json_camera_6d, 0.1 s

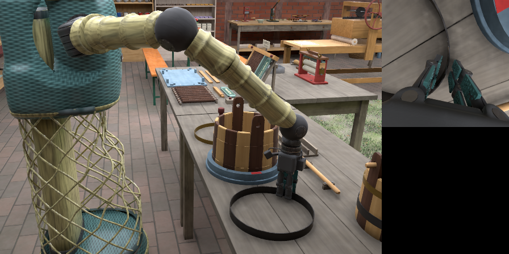R 323 216 1228, -1 93 36, 57 -29 77, 26. Base. Camera 666, 1 -93 -36
{"arm": {"position": [0.323, 0.216, 1.228], "rotation": [-0.824, -0.209, 0.526, 0.567, -0.290, 0.771], "gripper": 0.026}, "base": [0.000, 0.000, 0.000]}

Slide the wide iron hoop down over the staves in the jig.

{"arm": {"position": [0.324, 0.218, 1.230], "rotation": [-0.825, -0.207, 0.527, 0.566, -0.292, 0.771], "gripper": 0.026}, "base": [0.000, 0.000, 0.000]}
